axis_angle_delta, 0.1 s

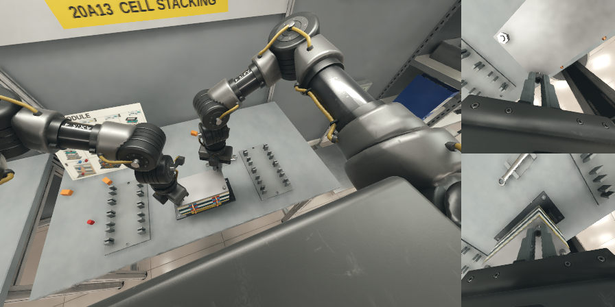R 458 -100 1032, 0 0 -100, -50 -86 -1, 12. L 383 74 1032, -1 1 -100, -81 -59 0, 12. Base. Camera 119 -26 1601, 55 -21 -81, -35 -94 0

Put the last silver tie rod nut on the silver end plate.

right position: 0.0 0.0 -0.6; rotation: 0.10 0.95 0.31 0.1; gripper: 0.0
left position: 0.0 0.0 -0.5; rotation: -0.40 -0.88 0.28 0.1; gripper: 0.0
base: 0.0 0.0 0.0
